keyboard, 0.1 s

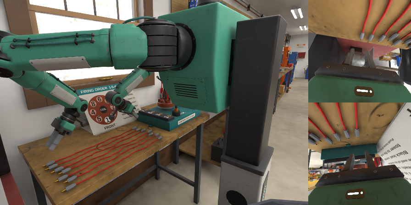R -137 352 1007, 42 70 58, -82 0 58, 34. L -458 358 658, -46 74 -49, 73 1 -68, 34. Base. Camera 446, -1 26 97, 100 3 0

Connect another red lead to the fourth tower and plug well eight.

R> a2 f9 s2 L> a3 f7 s3
